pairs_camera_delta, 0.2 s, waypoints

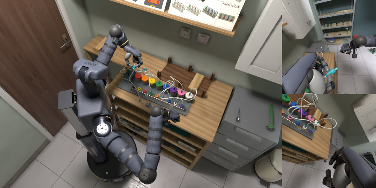R 189 177 1147, 18 74 64, 76 -52 39, 5, tips 18 32 105, 18 61 106, 6 43 73, -10 40 65, -21 39 59. L -39 -152 1078, -2 87 49, -99 -7 8, 2, tips 18 -34 106, 18 -57 108, 7 -45 63, -11 -44 55, -22 -42 50. Base. Camera 2204, -3 -58 -81

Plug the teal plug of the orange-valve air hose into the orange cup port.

R: position x=+3 y=-18 z=+55 rotation rx=-5.6 ry=-2.1 rz=-14.9 grip=+5 thumb thumb_x=+0 thumb_y=-3 thumb_z=+1 index index_x=-1 index_y=+4 index_z=+2 middle middle_x=+0 middle_y=+0 middle_z=+2 ring ring_x=+0 ring_y=+0 ring_z=+2 little little_x=+0 little_y=+0 little_z=+1 | L: position x=-1 y=+0 z=+0 rotation rx=-0.1 ry=-0.1 rz=-0.2 grip=-2 thumb thumb_x=+0 thumb_y=-7 thumb_z=-4 index index_x=+2 index_y=+8 index_z=-5 middle middle_x=+0 middle_y=+0 middle_z=+0 ring ring_x=+0 ring_y=+0 ring_z=+0 little little_x=+0 little_y=+0 little_z=+0
